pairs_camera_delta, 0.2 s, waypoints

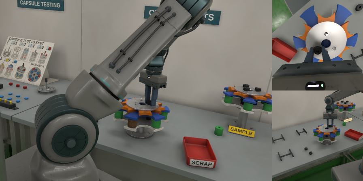R 58 46 953, -9 95 31, -63 -29 72, 26. Base. Camera 476, 8 -95 -30

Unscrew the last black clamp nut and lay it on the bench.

position x=-1 y=-5 z=-1 rotation rx=+0.4 ry=+0.3 rz=+0.2 grip=+10 | base forward=+0 left=+0 turn_left=+0.0
